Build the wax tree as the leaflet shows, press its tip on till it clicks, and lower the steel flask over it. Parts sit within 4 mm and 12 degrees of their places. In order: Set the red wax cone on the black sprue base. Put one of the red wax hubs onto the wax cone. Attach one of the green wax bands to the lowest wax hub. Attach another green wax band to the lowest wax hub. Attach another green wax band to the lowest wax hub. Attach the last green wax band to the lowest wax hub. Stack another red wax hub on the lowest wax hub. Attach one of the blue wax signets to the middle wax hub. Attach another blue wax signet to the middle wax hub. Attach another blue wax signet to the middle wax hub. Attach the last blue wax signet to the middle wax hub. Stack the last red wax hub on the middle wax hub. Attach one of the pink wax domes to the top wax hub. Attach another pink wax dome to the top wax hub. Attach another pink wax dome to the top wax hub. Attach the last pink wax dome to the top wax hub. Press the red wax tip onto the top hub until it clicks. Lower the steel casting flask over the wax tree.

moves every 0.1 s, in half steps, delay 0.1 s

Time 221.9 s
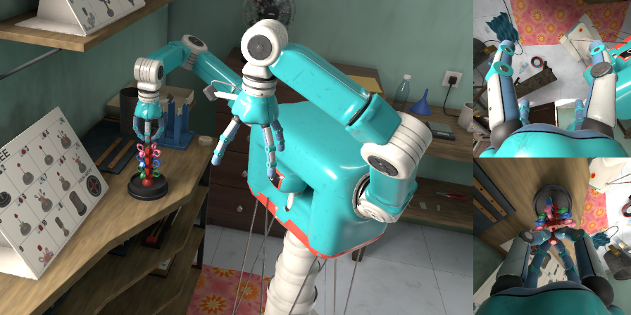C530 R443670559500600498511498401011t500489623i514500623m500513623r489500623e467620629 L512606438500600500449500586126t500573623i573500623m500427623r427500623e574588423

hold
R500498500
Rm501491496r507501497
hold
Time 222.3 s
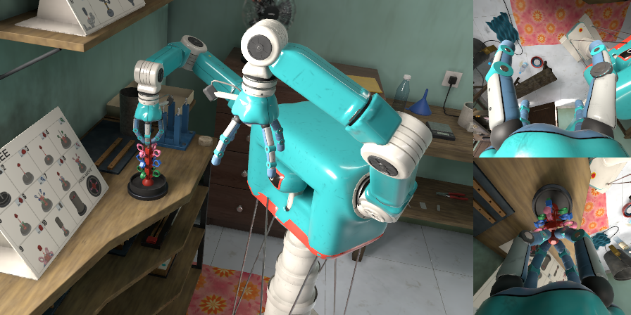C530 R443671559500600498511498401011t500489623i514500623m500513623r489500623e467621628 L512606438500600500449500586126t500573623i573500623m500427623r427500623e574588423

Rm501491496r507501497
R502498501i491501495m501491496r508501496
R502502501i491501495m501491495r508501496
R502506501m501491495r508501496e503496500
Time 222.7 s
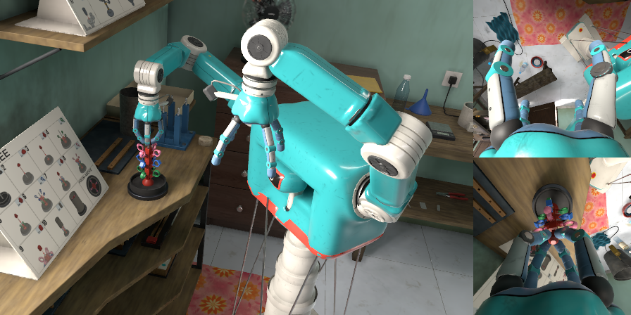C530 R443671559500600498511498401011t500489623i514500623m500513623r489500624e467621628 L512606438500600500449500586126t500573623i573500623m500427623r427500623e574588423

R502508501i491501496m501491496r508501496
R503506500
R502504501i491501496m501491496r508501496
R502502501i491501496m501491496r507501497
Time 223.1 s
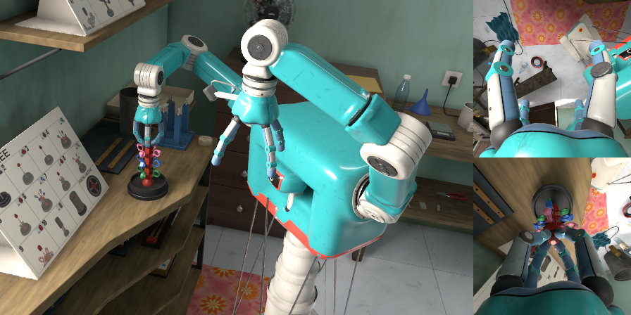C530 R443673559500600498511498401011t500489623i514500623m500513623r489500623e467620629 L512606438500600500449500586126t500573623i573500623m500427623r427500623e574588423

Ri491501496m501491496r507501497
Ri490501496m501491496r507501497
Ri491501496m501491496
Ri491501495m501491495r508501496
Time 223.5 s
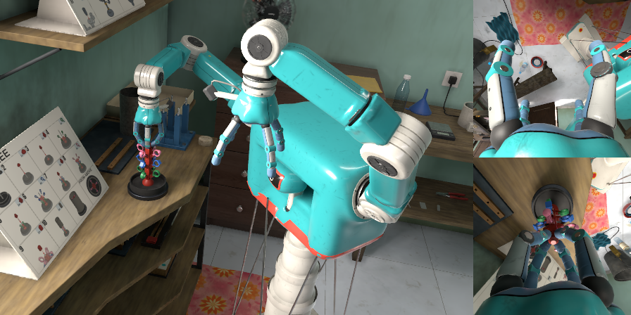C530 R443674559500600498511498401011t500489623i514500623m500514623r489500624e467621629 L512606438500600500449500586126t500573623i573500623m500427623r427500623e574588423

R500500500i491501495m501491495r508501496
R500504500i491501496m501491496r508501496
R502508501i491501496m501491496r507501496
R502510501i491501496m501491496r507501497
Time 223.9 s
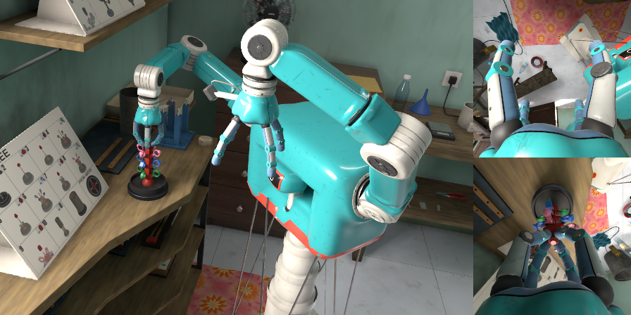C530 R443674559500600498511498401011t500489623i514500623m500513623r490500623e467621629 L512606438500600500449500586126t500573623i573500623m500427623r427500623e574588423

R502510501i491501496m501491496r507501497
Ri491501496m501491496r507501497
Ri491501496m501491496r507501497
Ri491501496m502491496r507501497
